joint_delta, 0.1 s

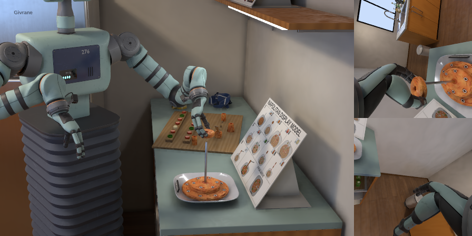R joints 38 56 -33 133 78 -115 100, 420 -204 250, 0 0 -100, 100 0 0, 81, tips 13 -10 103, 18 89 104, 3 90 105. L joints 27 37 -8 112 73 -94 -9, 512 245 230, 40 25 -88, -51 86 1, 47, tips 13 -9 104, 18 -69 105, 3 -69 105. Torso joints 339. Base. Camera 1537 -735 752, -73 61 -32, 64 77 0

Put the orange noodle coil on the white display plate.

R500500500501500500500500t500500500i500500500 L514484492477486514484485t502486498i498510499m500506499 B500500500
